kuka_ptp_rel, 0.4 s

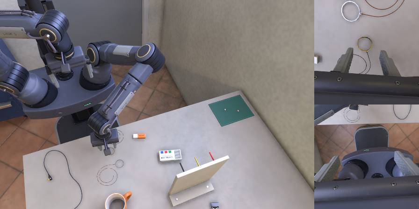R joints -52 22 6 77 -13 97 58, 305 49 394, 0 0 -100, 0 -100 0, 110. L joints 16 54 47 103 -65 65 53, 449 82 55, 1 0 -100, -20 -98 0, 53. Torso joints 498. Base. Camera 886 72 1026, -48 27 -83, 42 91 6

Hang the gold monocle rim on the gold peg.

L: PTP_REL {A1 0.12, A2 3.05, A3 -3.24, A4 -0.35, A5 -3.15, A6 -3.19, A7 0.55}
